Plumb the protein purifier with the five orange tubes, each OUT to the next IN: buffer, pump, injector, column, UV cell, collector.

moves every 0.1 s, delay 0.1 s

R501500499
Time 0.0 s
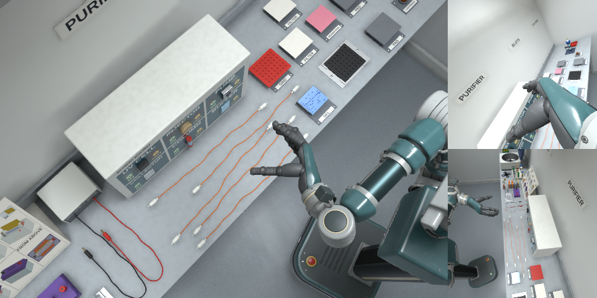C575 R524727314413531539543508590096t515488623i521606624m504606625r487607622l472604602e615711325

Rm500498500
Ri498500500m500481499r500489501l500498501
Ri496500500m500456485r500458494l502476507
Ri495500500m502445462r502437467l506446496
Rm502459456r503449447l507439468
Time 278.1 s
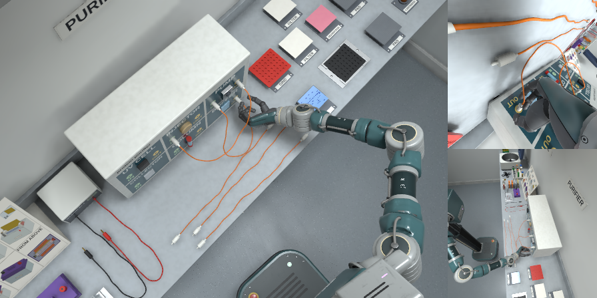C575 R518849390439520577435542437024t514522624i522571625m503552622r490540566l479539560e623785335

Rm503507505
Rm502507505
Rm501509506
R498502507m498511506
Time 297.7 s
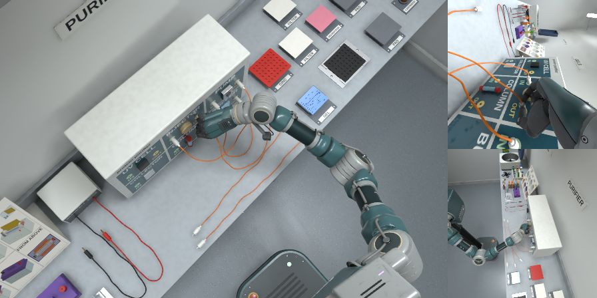C575 R484817362443568546431491428002t515535607i519558610m506545563r490543556l478542551e595811324

hold
hold
hold
hold
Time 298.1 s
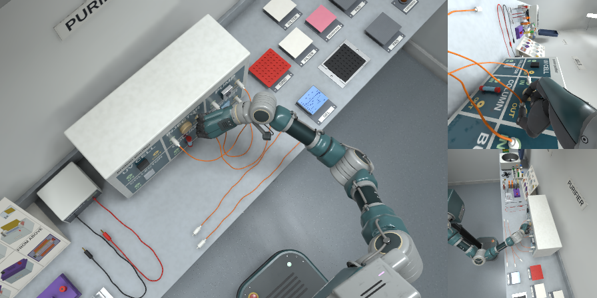C575 R484817362443568546431491428002t516535606i519558610m506545563r490543556l478542551e595811324

hold
R499499499t505524483
R500500499
hold
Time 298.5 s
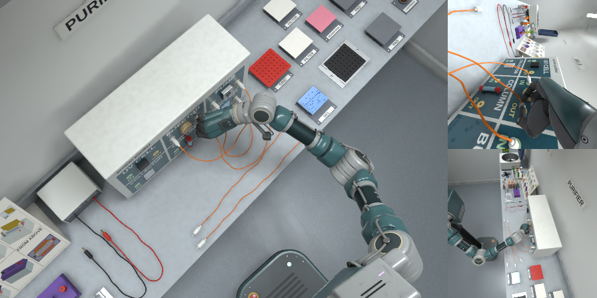C575 R484817362443568546431491428002t516535607i519558610m506545563r490543556l478542551e595811324

R500500499
R499500499
R498500500
hold
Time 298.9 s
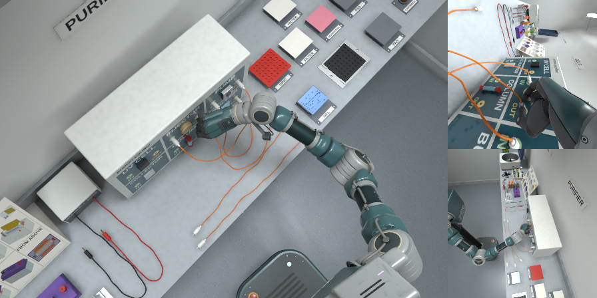C575 R484817362443568546431491428002t516535607i519558610m506545563r490543556l478542551e594811324

R498500500
hold
hold
hold
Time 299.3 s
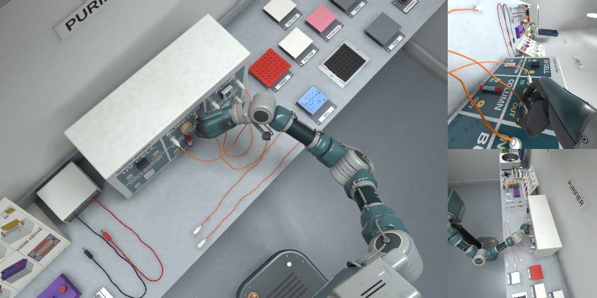C575 R484817362443568546431491428002t516535607i519558610m506545563r490543556l478542551e594811324

hold
hold
R495499504
R493499507
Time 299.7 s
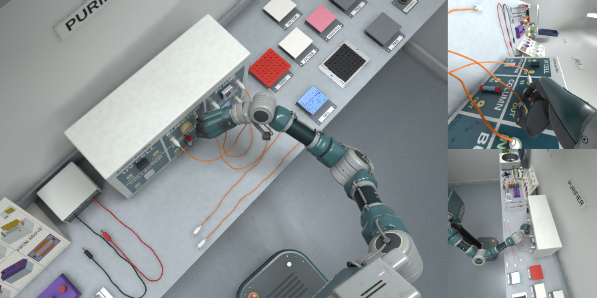C575 R484817362443568546431491428002t517535606i519558609m506545563r490543556l478542551e594811324

R494499506
R495500505
hold
hold
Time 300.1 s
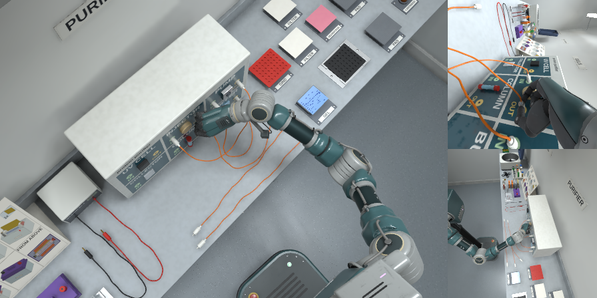C575 R483817363443568546432491428002t519534606i519558609m506545563r490543556l478542551e592810324

hold
R499500501
R500499499
hold
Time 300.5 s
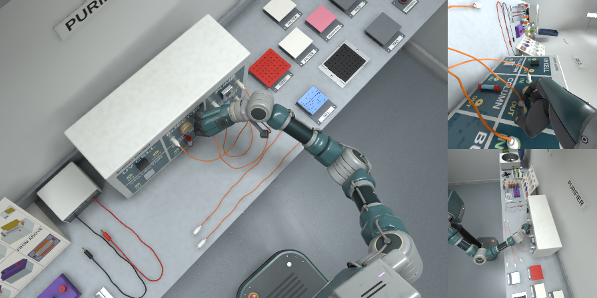C575 R482817363443568546432491428002t520534607i519558609m506545563r490543556l478542551e592810324

hold
hold
hold
hold
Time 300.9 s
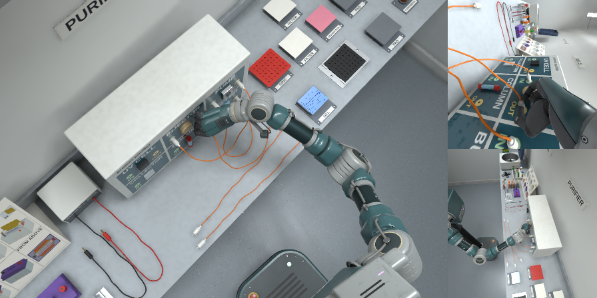C575 R482817363443568546431491428002t519534607i519558609m506545563r490543556l478542551e593810324

hold
hold
R500500499t500514493i503485491
R501500498t500500499i500499500
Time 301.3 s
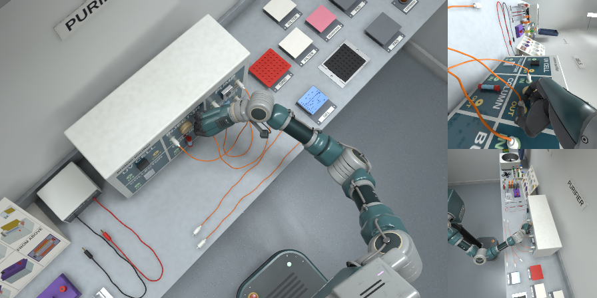C575 R482817363443568546431491428002t519534607i519558609m506545563r490543556l478542551e593810324

Rt500499500i500501500
Rt500498500i500502500
R502500497t500497500i500502500
R504500495501500501500t500497500i500503500
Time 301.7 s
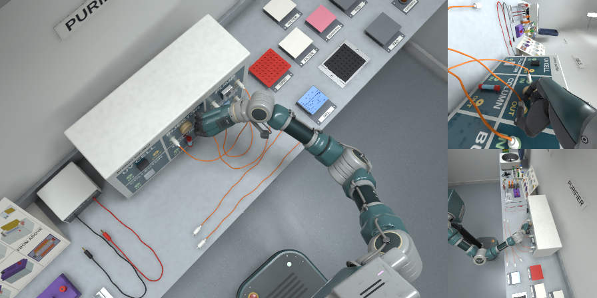C575 R483817363443568546431491428005t519532607i518560609m506545563r490543556l478542551e593811324

R507501492506501506500t500496500i500506499m500499504r500499504l501498502
R509502490512502512500t499498500i500505499m500498507l500499502
R511503488517503517500i499502499m500498507r500498507l500499504
R510502488520504520500m500500506l500499503
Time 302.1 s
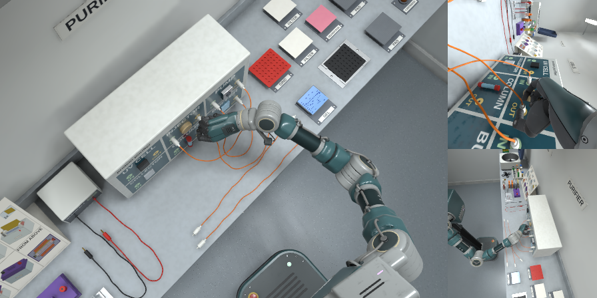C575 R487817360435550557431491429011t519529607i518565608m506543569r490541560l478541553e603818317

R510503488521504521500t499501500m500500505r500500503l501498504e526526465
R509503488521504521500r500500502l501499503e522522466
R507503490519504518500m500500502r500500502l501499504e515518471
R506502494516503514500l500500502e505516474
